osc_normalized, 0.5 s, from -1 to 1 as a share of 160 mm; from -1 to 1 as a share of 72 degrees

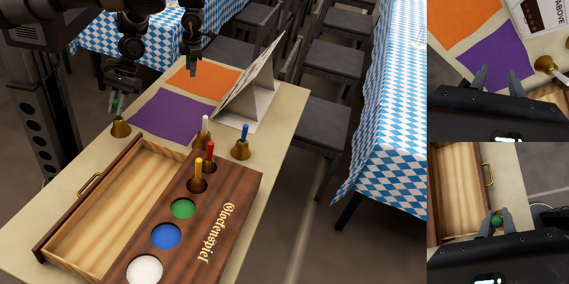R 318 -224 200, -13 -54 -83, -97 23 1, 20. L 496 91 195, 0 0 -100, 50 -87 0, 43. Base. Camera 729 -1029 922, -7 72 -69, 98 18 8

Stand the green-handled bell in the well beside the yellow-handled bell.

[0.455, -0.553, 0.132, -0.004, 0.003, 0.032, 1.00, 0.000, 0.000, 0.000, 0.000, 0.000, 0.000, 0.23, 0.000, 0.000, 0.000]
